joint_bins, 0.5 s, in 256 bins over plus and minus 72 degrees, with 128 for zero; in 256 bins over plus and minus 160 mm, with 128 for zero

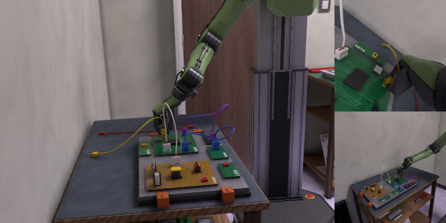R joints 7 39 62 -68 84, 387 -595 835, -4 -3 -100, 1 -100 3, 4, tips 14 35 123, 16 61 125, 7 45 62, -10 44 56. Torso joints 837. Base. Camera 1671 -613 1271, -96 3 -27, 4 100 -5

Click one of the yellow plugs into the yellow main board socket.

129 128 128 128 127 0 125 112 138 124 144 140 128 128 128 128 128 128 128 128 128 128
